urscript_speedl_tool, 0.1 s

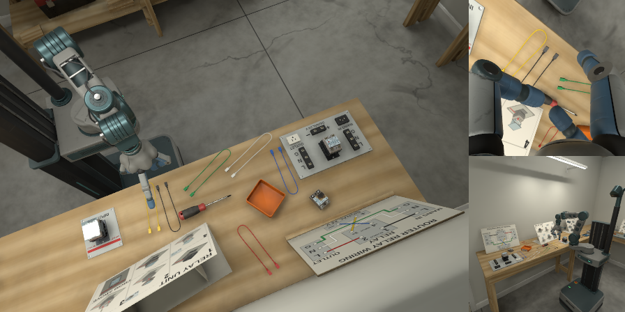R -349 961 345, 2 99 -12, 98 0 22, 15, tips 0 -17 127, 71 0 165, 0 17 127, -126 0 136. Base. Camera 1996, -7 92 38, 100 7 0

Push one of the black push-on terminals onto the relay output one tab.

speedl(in_tool([0.000, 0.003, 0.036, 0.00, 0.00, 0.00]), a=5)
rq_move(231)
set_thumb([0.000, 0.000, 0.000])
set_index([-0.048, 0.000, 0.001])
set_middle([0.000, 0.000, 0.000])
set_ring([0.000, 0.000, 0.000])
set_base([0.000, 0.000, 0.00])
